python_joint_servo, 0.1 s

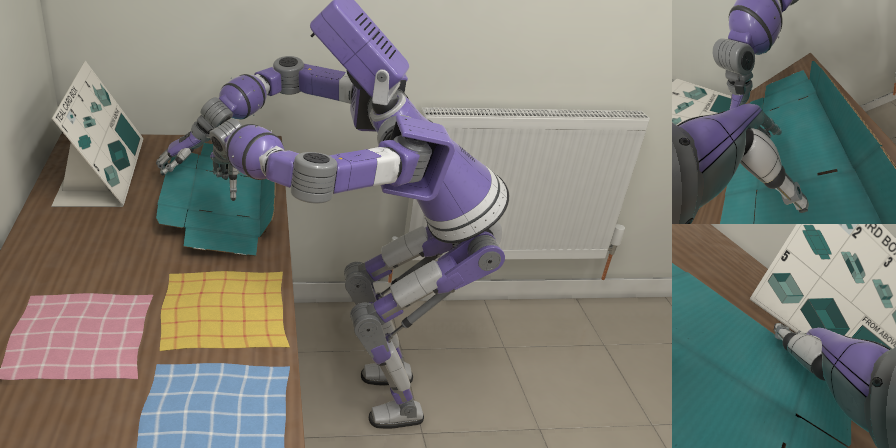R joints -52 145 80 84 61 -58 59, 682 -139 20, 0 0 -100, 100 0 0, 0, tips 64 95 80, 23 80 104, 5 84 111, -13 78 106. L joints 138 41 -100 97 116 -54 -30, 538 54 99, 0 0 -100, -20 98 0, 70, tips 15 12 123, 15 -102 125, 6 -43 74, -10 -40 66. Torso joints 267. Base. Camera 466 1730 1051, -11 -84 -54, -99 9 6
right.servo_j([-0.913, 2.531, 1.398, 1.458, 1.060, -1.019, 1.037])
right.gripper.move(0.000)
right.move_thumb(0.064, 0.095, 0.080)
right.move_index(0.023, 0.080, 0.104)
right.move_middle(0.005, 0.084, 0.111)
right.move_ring(-0.013, 0.078, 0.106)
left.servo_j([2.413, 0.724, -1.741, 1.694, 2.031, -0.942, -0.521])
left.gripper.move(0.070)
left.move_thumb(0.015, 0.012, 0.123)
left.move_index(0.015, -0.102, 0.125)
left.move_middle(0.006, -0.043, 0.074)
left.move_ring(-0.010, -0.040, 0.066)
torso.move(0.267)
base.move(0.000, 0.000, 0.000)

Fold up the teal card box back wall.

right.move_thumb(0.065, 0.095, 0.080)
right.move_middle(0.004, 0.084, 0.111)
left.servo_j([2.303, 0.700, -1.703, 1.601, 2.067, -0.992, -0.756])
left.move_thumb(0.016, 0.012, 0.124)
left.move_index(0.015, -0.106, 0.123)
left.move_ring(-0.010, -0.041, 0.065)
